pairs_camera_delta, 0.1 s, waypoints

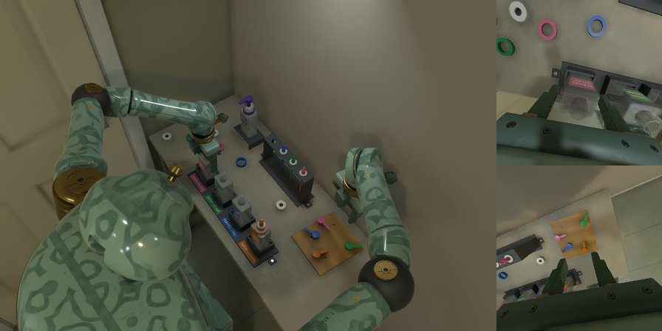R 256 118 1103, 1 57 82, 44 74 -51, 43. L -131 -18 1356, 1 57 82, 56 68 -48, 71. Base. Camera 2025, -1 -57 -82

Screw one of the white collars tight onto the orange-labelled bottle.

R: position x=-1 y=+0 z=+0 | L: position x=-10 y=-37 z=-35 rotation rx=+0.0 ry=-3.1 rz=-4.6 | base forward=+0 left=-1 turn_left=+0.0
